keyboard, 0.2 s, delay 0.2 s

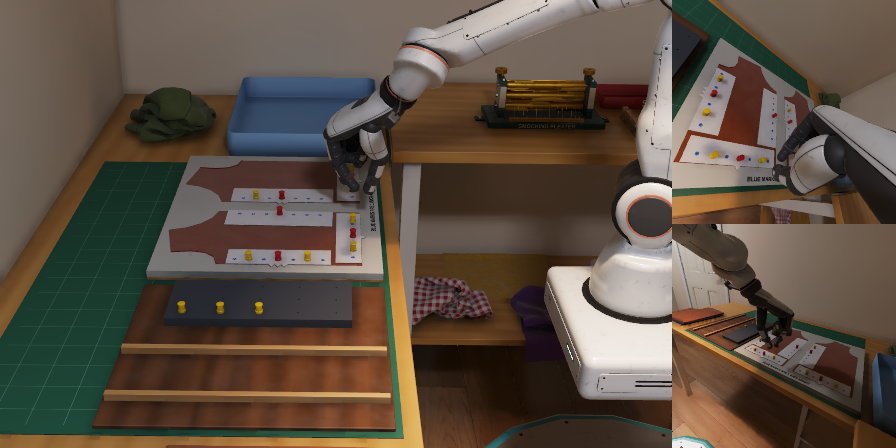R 52 684 1498, 13 98 16, -89 4 46, 0, tips 22 51 175, 23 80 177, 9 62 104, -14 57 92, -30 56 83. Base. Camera 785, 0 46 89, 100 -1 0

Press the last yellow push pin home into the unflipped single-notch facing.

> d2 f2 s1 k2 q4 j1 z6
